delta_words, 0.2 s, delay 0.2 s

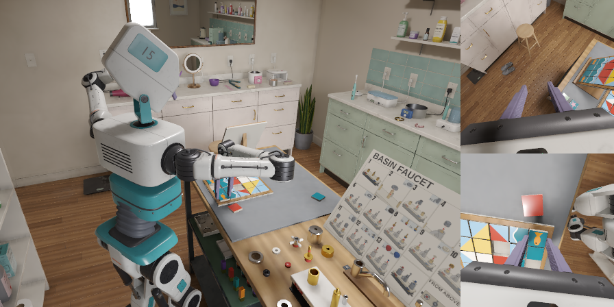R -25 810 1198, -7 98 16, -92 0 -39, 48. L -320 479 1630, 18 87 46, 93 0 -36, 55. Base. Camera 850, 0 45 89, 100 -1 0

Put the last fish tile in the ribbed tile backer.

R right 1 up 3 near 1 tipaway 0 open 13 L right 0 tipaway 0 B500500500
